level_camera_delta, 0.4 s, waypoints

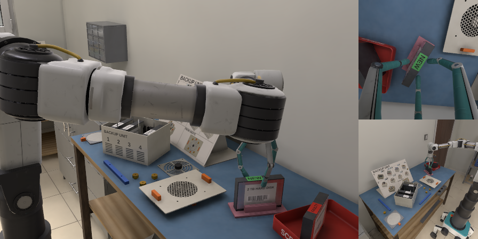R 244 535 949, 0 100 0, -16 0 99, 56, tips 0 -34 200, 30 18 199, -29 17 199. Base. Camera 1463, 0 35 94, 100 -1 0

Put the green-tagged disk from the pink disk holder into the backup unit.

R500507500500500500499t500500500i500500500m500500500 B500500500
